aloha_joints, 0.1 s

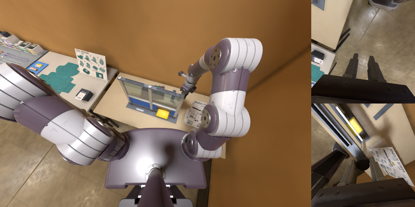R joints 3 16 24 108 1 32 134, 404 -204 1215, -1 0 -100, 68 -73 -1, 35. L joints 54 -8 44 135 68 -6 -32, 172 383 1183, 3 22 -98, -100 -1 -4, 28. Torso joints 975. Base. Head 0 62. Camera 6 0 1832, 47 0 -88, 0 -100 0
[0.948, -0.131, 0.765, 2.350, 1.185, -0.109, -0.555, 0.30, 0.049, 0.279, 0.414, 1.892, 0.009, 0.562, 2.333, 0.37, 0.975, 0.000, 0.000, 0.000, -0.001, 1.081]

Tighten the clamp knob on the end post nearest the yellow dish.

[0.948, -0.132, 0.766, 2.349, 1.185, -0.109, -0.554, 0.30, 0.046, 0.278, 0.415, 1.889, -0.005, 0.565, 2.802, 0.31, 0.975, 0.000, 0.000, 0.000, 0.001, 1.079]
